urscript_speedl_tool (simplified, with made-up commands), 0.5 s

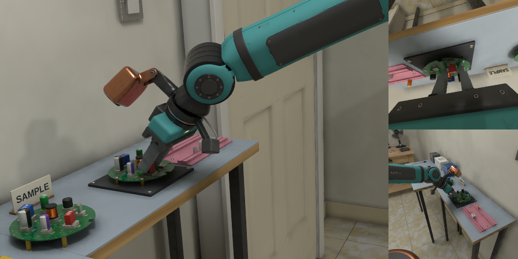R -106 297 921, -55 77 33, -52 0 -85, 27. Camera 342, -2 25 97, 100 7 0

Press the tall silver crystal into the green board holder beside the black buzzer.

speedl(in_tool([-0.025, -0.008, -0.033, 0.00, 0.00, 0.00]), a=5)
rq_move(200)
